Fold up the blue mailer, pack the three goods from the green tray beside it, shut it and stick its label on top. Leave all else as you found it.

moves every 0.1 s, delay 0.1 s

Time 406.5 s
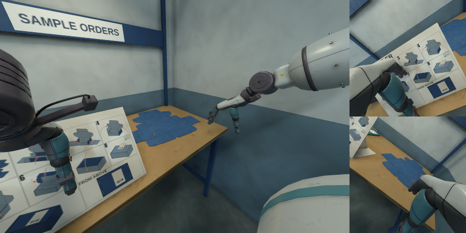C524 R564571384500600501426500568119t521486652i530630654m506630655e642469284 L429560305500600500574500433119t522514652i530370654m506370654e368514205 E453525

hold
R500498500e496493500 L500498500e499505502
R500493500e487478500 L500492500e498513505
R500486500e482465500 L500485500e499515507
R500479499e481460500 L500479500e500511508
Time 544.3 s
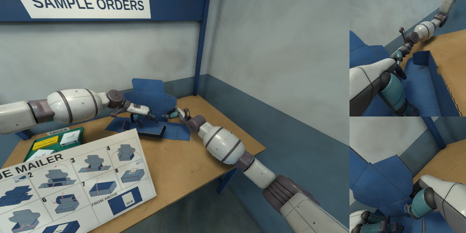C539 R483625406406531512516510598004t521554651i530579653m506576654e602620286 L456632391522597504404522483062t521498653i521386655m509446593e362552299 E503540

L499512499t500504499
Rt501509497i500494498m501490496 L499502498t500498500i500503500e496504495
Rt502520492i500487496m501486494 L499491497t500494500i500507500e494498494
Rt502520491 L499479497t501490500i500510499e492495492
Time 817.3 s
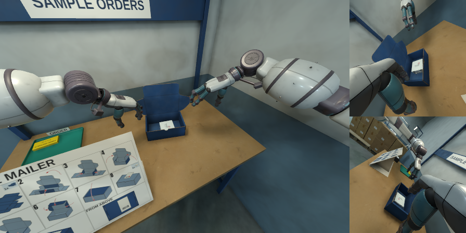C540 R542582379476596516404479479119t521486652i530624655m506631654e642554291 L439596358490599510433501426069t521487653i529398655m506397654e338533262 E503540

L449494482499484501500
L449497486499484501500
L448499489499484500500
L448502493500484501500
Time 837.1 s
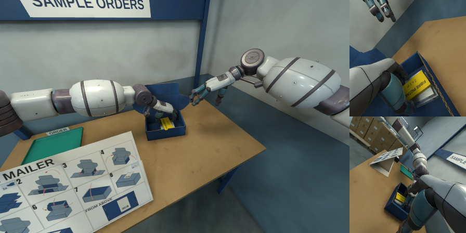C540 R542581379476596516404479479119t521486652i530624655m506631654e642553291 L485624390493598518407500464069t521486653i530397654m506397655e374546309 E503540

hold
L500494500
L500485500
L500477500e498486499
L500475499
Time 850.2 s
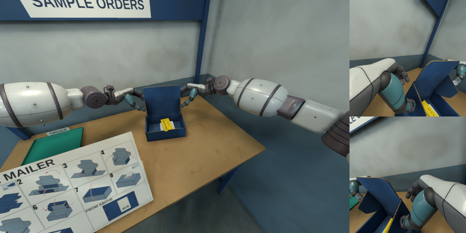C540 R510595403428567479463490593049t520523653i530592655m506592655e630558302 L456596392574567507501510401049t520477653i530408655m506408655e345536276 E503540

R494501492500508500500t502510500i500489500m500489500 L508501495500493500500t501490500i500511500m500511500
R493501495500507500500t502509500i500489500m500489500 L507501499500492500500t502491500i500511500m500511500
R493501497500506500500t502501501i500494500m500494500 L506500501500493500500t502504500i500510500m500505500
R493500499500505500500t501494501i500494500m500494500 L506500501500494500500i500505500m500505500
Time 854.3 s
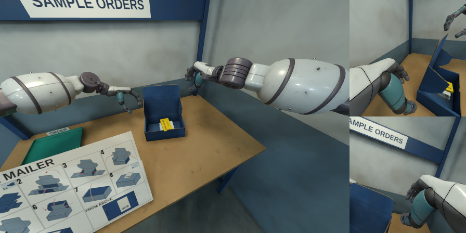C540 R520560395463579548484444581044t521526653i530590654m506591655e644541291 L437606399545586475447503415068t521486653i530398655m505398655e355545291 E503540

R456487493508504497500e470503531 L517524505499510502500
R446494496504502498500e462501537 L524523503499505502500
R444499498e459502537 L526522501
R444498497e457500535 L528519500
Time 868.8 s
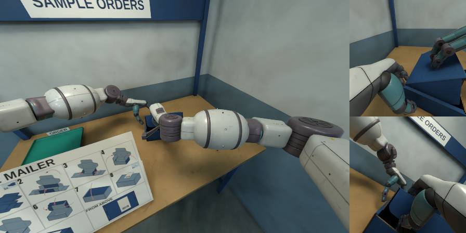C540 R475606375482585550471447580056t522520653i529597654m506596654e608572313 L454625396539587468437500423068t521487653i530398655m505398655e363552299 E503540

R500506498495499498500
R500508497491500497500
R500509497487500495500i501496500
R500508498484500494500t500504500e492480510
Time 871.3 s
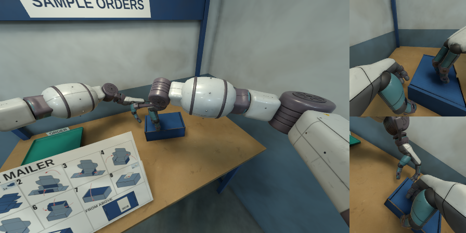C540 R476606369504599488463513592054t521521653i530596655m506595654e596552322 L449621399539587468437500423068t521487653i530398655m505398655e362551298 E503540

R518475512502486502500e520488493 L486461501
R521482515503483502500e525494490 L487457499502499501500
R523487517504482503500e526499488 L485460496506497504500
R522489516504482503500e524501488 L484465493510495506500
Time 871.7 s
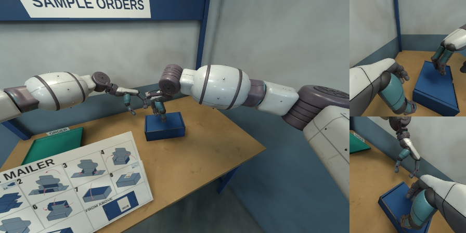C540 R484598374504600493443508582054t521521653i530596655m506595654e605549319 L442604399537589472438502421068t521487653i530398655m505398655e357543293 E503540

R522487516503482503500e523499488 L483473490512493508500
R522488516503482503500 L484481488513492509500
R522488517503482504500 L486487488514492509500
R521490516503483503500 L488490489515493509500
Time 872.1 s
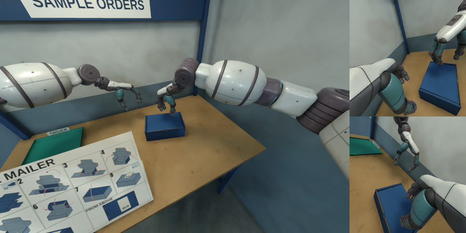C539 R493593382501600499424502565054t521521653i530596655m506595654e613549315 L436596395528596493446509416068t521487653i530398655m506398655e348535282 E503540

R514494511502489502500 L488491490515493509500
L487491490514492509500e486490475
L487490489514492509500e486492474
L487491489514492509500e488496477
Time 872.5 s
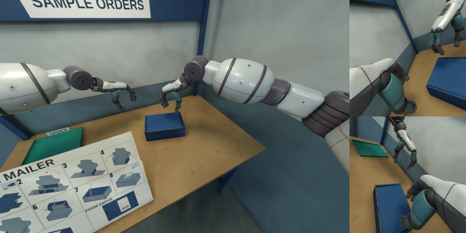C540 R496591384499600500418499557054t521521653i530596655m506595654e616550313 L430592392515598515454521414068t521487653i530398655m506398655e342532270 E503540

L488493489514492509500
L488492490515492509500
L488490490515493509500
L488492490515493509500
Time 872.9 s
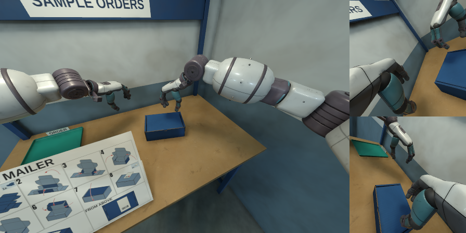C540 R496591384500600500418499557054t521521653i530596655m506595654e615550313 L424588388500593536460533414068t521487653i530398655m506398655e337533261 E503540

L487493490515492509500
L488493491514492509500
L493495495509495506500
hold
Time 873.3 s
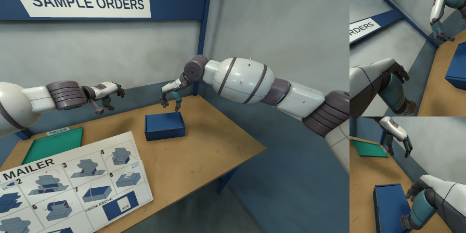C540 R496591384500600500418499557054t521521653i530596655m506595654e616550314 L420584385486585551464544418068t521487653i530398655m506398655e335536256 E503540

hold
L500501500
hold
hold
R500500499
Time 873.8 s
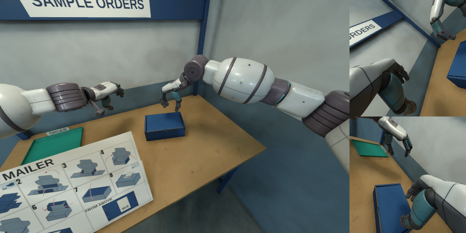C540 R496591384500600500418500557054t521521653i530596655m506595654e616550314 L419584385485584552464544418068t521487653i530398655m506398655e335536256 E503540

L500500500
R500501499
hold
hold
hold
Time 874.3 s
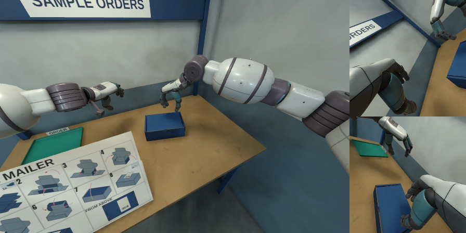C540 R496591384500600500418500557054t521521653i530596655m506595654e616550313 L419584385485584552464544418068t521487653i530398655m506398655e335536256 E503540

R500497500e499500500 L500497500e500500499
R500491500e496506499 L500491500e500503498
R500482501e493508498 L500483500e500501497
R499475501501500500500e491505497 L499476499501500500500e500498497
R499469500e490500497 L500469500e501495496
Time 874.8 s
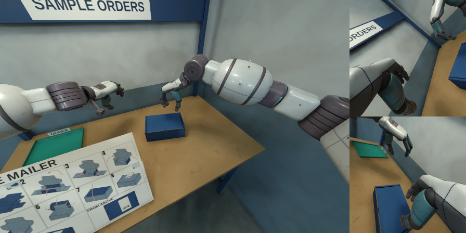C540 R496590385499600500418499557054t521521653i530596655m506595654e614556314 L419584387485584552464544418068t521487653i530398655m506398655e335541256 E503540

R500471499e491494496 L500471499e501491497
R500475500e492489495 L500475500e502488498
R500477500501500499500e492487494 L500476500501500500500e502486497
R500475500e492485493 L500475500e502485497
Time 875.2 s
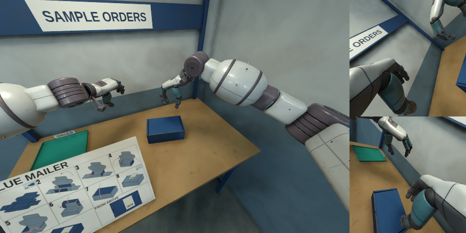C540 R496589389500600501418499557054t521521653i530596655m506595654e610563316 L419582391485584552464545418068t521487653i530398655m506398655e336547259 E503540

R500476500e493483492 L500476500e503484497
R500477500e492483492 L500477499e503485497
R499479500e491484491 L500478500e504486497
R500480500e491485490 L500479500e504488496
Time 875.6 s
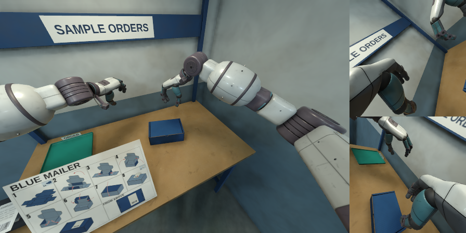C540 R497590396500600502418499557054t521521653i530596655m506595654e607568319 L420583397485583553464546419068t521487653i530398655m506398655e337552264 E503540

R500481499e490487488 L500481500e505492496
R500486499e487490487 L500486500e507495496
R499494500499499500500e486493485 L500494500499500500500e508498495
R500505501498500500500e487503488 L500504500498500500500e507506497
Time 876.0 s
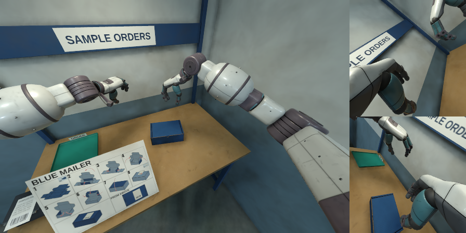C540 R497593404500600502418499557054t521521653i530596655m506595654e602574323 L420587406485583553464545419068t521487653i530398655m506398655e340560271 E503540

R500508500e492509494 L500508500e505510499
R500509500
L500497502
hold
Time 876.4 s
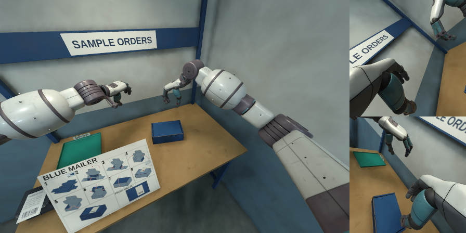C540 R497599407500600500418500557054t521521653i530596655m506595654e601579324 L420593409485585551464544418068t521487653i530398655m506398655e342566274 E503540

hold
B498499504
B494496513
B488491526
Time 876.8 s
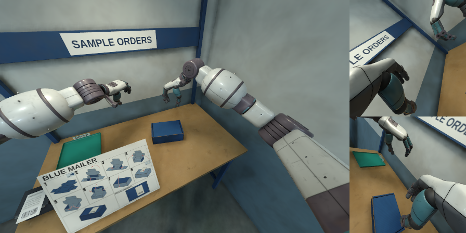C540 R497599408500600500418500557054t521521653i530596655m506595654e600579325 L420592409485584551464544418068t521487653i530398655m506398655e342566272 E503540

B483486539
B478482551
B473479560
B470476568
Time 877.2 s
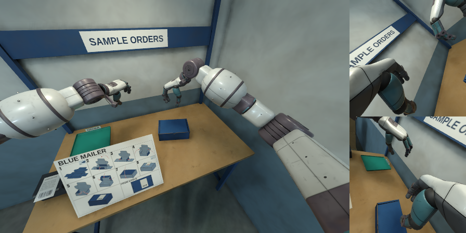C540 R497598408500600500418500557054t521521653i530596655m506595654e599579325 L420592409485584551464544418068t521487653i530398655m506398655e342566268 E503540

B468474575
B466472580
B465471581
B465470581
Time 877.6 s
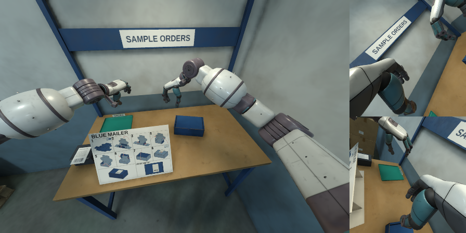C540 R497599408500600500418500557054t521521653i530596655m506595654e599579325 L420592409486584552464544418068t521487653i530398655m506398655e342566267 E503540

B466471579
B468473575
B471476568
B474479560
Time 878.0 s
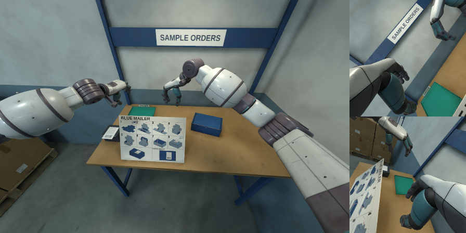C539 R497598408500600500418500557054t521521653i530596655m506595654e599579326 L420592409486584552464544418068t521487653i530398655m506398655e341566269 E503540

B478483551
B483487540
B488491527
B493495514
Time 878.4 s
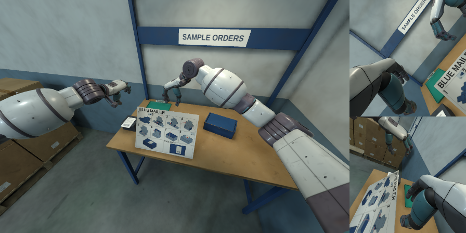C539 R497598408500600500418500557054t521521653i530596655m506595654e600579326 L420591409486584552464544418068t521487653i530398655m506398655e342566273 E503540

hold
hold
hold
hold
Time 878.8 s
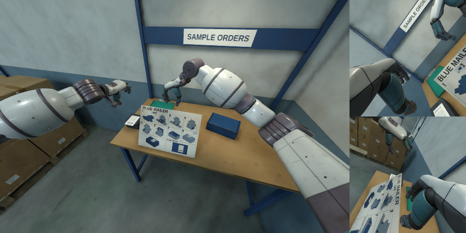C540 R497598408500600500418500557054t521521653i530596655m506595654e600579324 L420592409485584552464544418068t521487653i530398655m506398655e342566274 E503540

hold
hold
hold
hold
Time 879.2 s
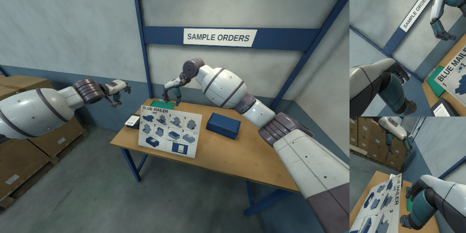C539 R497598408500600500418500557054t521521653i530596655m506595654e600579325 L420592409485584552464544418068t521487653i530398655m506398655e342566274 E503540

hold
hold
Rt500502500i500497500m500498500 Lt500498500i500502500m500502500
Rt500505500i500494500m500495500 Lt500494500i500506500m500506500
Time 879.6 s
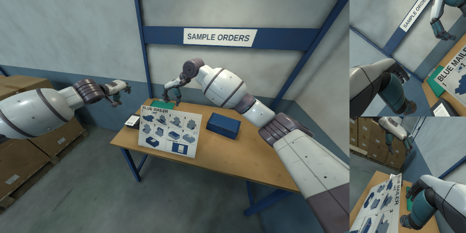C540 R497598408500600500418500557054t521521653i530596655m506595654e601579325 L420592409485584552464544418068t521487653i530398655m506398655e342566274 E503540

Rt500508500i500491500m500491500 Lt500491500i500509500m500509500
Rt500511500i500489500m500490500 Lt500489500i500511500m500511500
Rt500510500i500494500m500490500 Lt500489500i500511500m500511500
Rt500508500i500494500m500495500 Lt500490500i500511500m500511500
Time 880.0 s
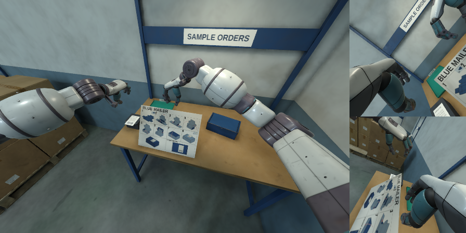C540 R497598408500600500418500557035t521530653i530585655m506585654e600579325 L420592409485584552464544418048t521477653i530409655m506408655e342566274 E503540

R500500500t500502500i500496500m500496500 Lt500490500i500505500m500505500
Rt500498500i500499500m499500500 Lt500497500i500505500m500505500
Rt500504499i500495499m500497499 Lt500496500
Rt500500501i500499500m500499500 Lt500498499i500503499m500502499
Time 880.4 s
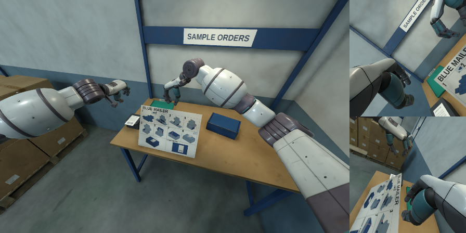C540 R497598408500600500418500557027t521533653i530581655m506581654e600579325 L420592409485584552464544418030t521468653i530417655m506417655e342566274 E503540

Rt500502500i500497499 Lt501490498i500507499m500504499
Rt501507499i500495499m500497500 Lt500499500i500501500m500501500
R504501500t500501500i500501500m500501500 L496504499501500499500t500496499i500503500m500502500
R520505503500501500500m500501500 L483520497506498497500t500504501i500497501m500499501
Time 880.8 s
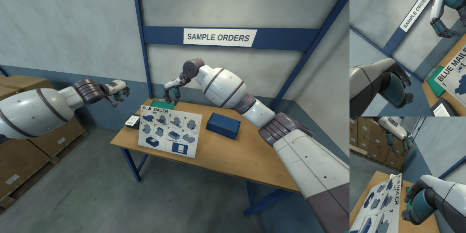C540 R497598408500600500418500557018t522539653i530576654m506579654e601579324 L420592409486584552464544418021t522462653i530422654m506420654e341566273 E503540

R537509505 L470536495511497496500m500499500
R542511505500501500500 L468542492513497495500e488508466
R538509504500501500500t500499500 L472539491513497495500i500499500e491508470
R535509504 L478538490512497495500
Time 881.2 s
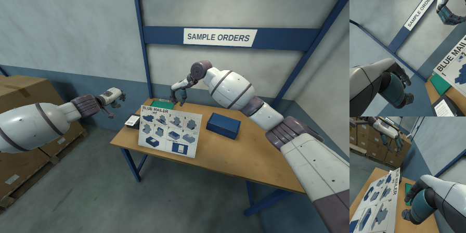C540 R511602409500600500419500558023t521536653i530580654m506580654e610581319 L410605407488577563470557424026t522465653i530419655m506419654e337569261 E503540

R535508506500502500500 L483539488511497496500
R534510505 L488541487511497496500
R535510505 L492542484512497495500
R538509505500501500500 L495545481512497495500
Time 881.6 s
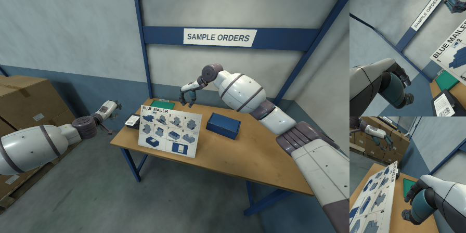C540 R525606411500600500420500560024t521536653i530580654m506580654e617582314 L403620402490567573477570432026t522465653i530419655m506419654e337579252 E503540

R541510506500502500500e519499486 L498548481512497496500e510538483
R544511506e520498486 L501550486512497496500e515542488
R546512506499501500500 L503549495510497496500
R547513506499502500500 L505547507506498497500
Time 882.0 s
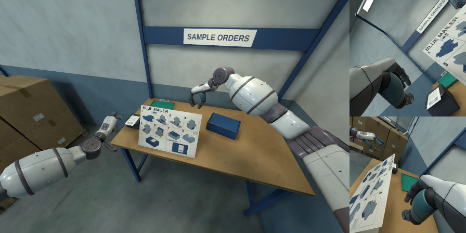C539 R542609414500600501421500561024t521536653i530580654m506580654e625583309 L403639396491555583484581444026t522465653i530419655m506419654e343595247 E503540

R547513507 L506541517504499499500
R547511507500502500500 L507536523
R547513506500502500500 L506529520
R547512506 L503515511
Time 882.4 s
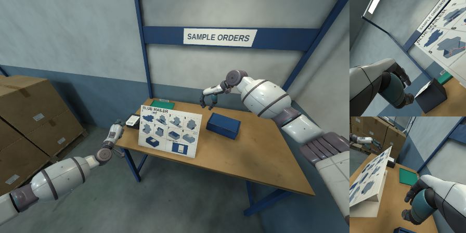C540 R561615416500600500422500563024t521536653i530580654m506580654e631583303 L405655403491551585486584448026t522465653i530419655m506419654e353610251 E503540

R547511506500501499500e512496490 Le502500504
R546512506500502499500 L500499499
R546512506
R546513506500502500500
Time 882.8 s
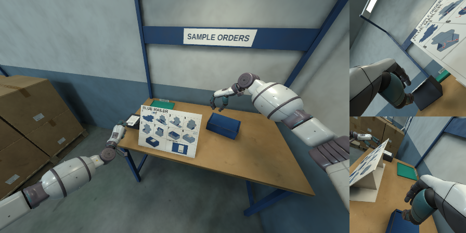C540 R581619419500600500424500565024t521536653i530580654m506580654e635583299 L406657405491551585486584448026t522465653i530419655m506419654e353610252 E503540

R547513507
R548512507500502500500
R547511506
R546511506500502499500e504495499
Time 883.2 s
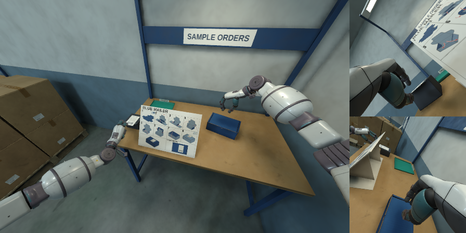C540 R600624422499600500425500566024t521536653i530580654m506580654e636583298 L406657405491552585486584448026t522465653i530419655m506419654e353610252 E503540

R546511506e502494501
R546512507501502499500e499495503
R538510506
R521505503
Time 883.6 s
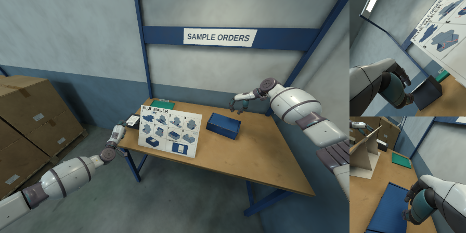C540 R619629425499600500427500568024t521536653i530580654m506580654e636581299 L406657405491551585486584448026t522465653i530419655m506419654e353610252 E503540

hold
hold
hold
hold
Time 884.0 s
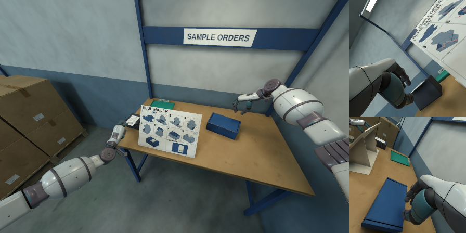C540 R622630425500600500427500568024t521536653i530580654m506580654e636581299 L406657405491552585486584448026t522465653i530419655m506419654e353610252 E503540

hold
hold
L500500501
hold
hold
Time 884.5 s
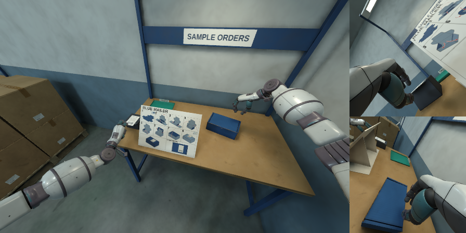C540 R622630425500600500427500568024t521536653i530580654m506580654e636581299 L406657405491552585486584448026t522465653i530419655m506419654e353610252 E503540

hold
L503504510
L506508520
L508508524
L506505521
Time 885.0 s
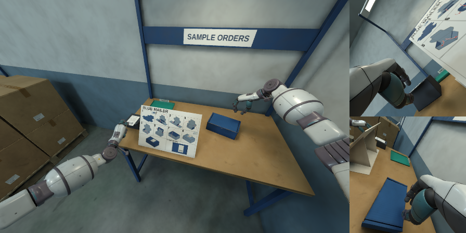C539 R622630425500600500427500568024t521536653i530580654m506580654e636581299 L407660410491552585486584448026t522465653i530419655m506419654e358615257 E503540

L505502517
L504500515
L504500514
L504499514
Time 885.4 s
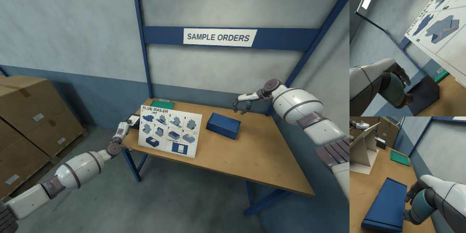C540 R622630425500600500427500568024t521536653i530580654m506580654e636581299 L409661417491552585486584448026t522465653i530419655m506419654e362617261 E503540

L503500509
hold
hold
hold
